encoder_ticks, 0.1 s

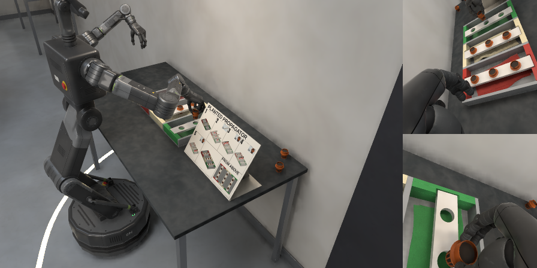R joints 55 54 -71 103 31 -81 86, 500 -314 130, 0 0 -100, 83 -55 0, 27, tips 15 24 125, 25 65 126, 7 68 125, -10 43 56, -22 42 51. L joints 66 41 -31 70 89 -102 -55, 523 296 332, -1 0 -100, -20 98 0, 72, tips 15 -3 124, 24 -90 126, 6 -90 125, -10 -40 66, -21 -39 60. Torso joints 393. Base. Camera -545 -1579 1157, 53 61 -59, 76 -65 1
2676,2659,1238,3224,2404,1130,3022,27,15,24,125,25,65,126,7,68,125,-10,43,56,-22,42,51,2801,2515,1692,2846,3064,882,1419,72,15,-3,124,24,-90,126,6,-90,125,-10,-40,66,-21,-39,60,393,0,0,2048

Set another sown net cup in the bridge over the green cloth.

2701,2618,1243,3119,2417,1187,2955,13,16,34,123,24,58,125,6,66,124,-10,43,55,-22,42,51,2800,2515,1693,2847,3064,883,1419,72,15,-3,124,24,-91,126,6,-90,125,-10,-40,66,-21,-39,60,394,0,0,2048
